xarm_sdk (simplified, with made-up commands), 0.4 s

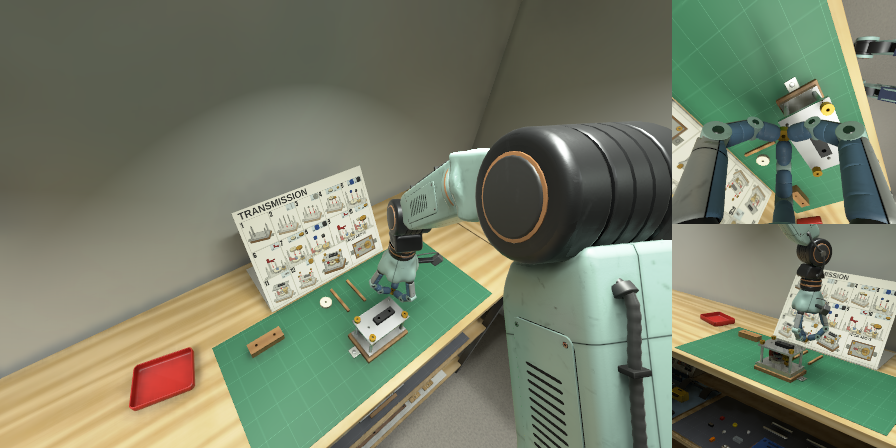R 475 9 112, 0 0 -100, -86 51 0, 10, tips 0 -13 132, 11 6 132, -11 6 132. Base. Camera 56 201 725, 75 -8 -66, -11 -99 0
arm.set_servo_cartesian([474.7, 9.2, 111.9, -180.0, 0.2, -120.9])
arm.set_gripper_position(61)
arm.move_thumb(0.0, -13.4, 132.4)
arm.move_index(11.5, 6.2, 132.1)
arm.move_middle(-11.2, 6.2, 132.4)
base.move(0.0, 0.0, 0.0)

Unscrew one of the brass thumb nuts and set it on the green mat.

arm.set_servo_cartesian([496.5, -27.0, 105.9, -179.8, 0.1, -172.1])
arm.set_gripper_position(0)
arm.move_thumb(0.0, -8.4, 129.9)
arm.move_index(5.0, 2.2, 127.6)
arm.move_middle(-4.7, 1.7, 126.9)
base.move(-0.3, 0.0, 0.0)
